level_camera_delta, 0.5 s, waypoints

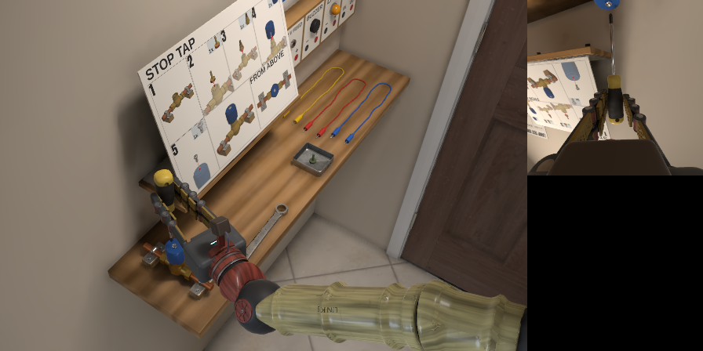R -148 776 648, -60 4 80, -80 -2 -60, 32. Camera 1040, 2 74 67, 100 -3 0

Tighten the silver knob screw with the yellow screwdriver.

R502502500500500500486
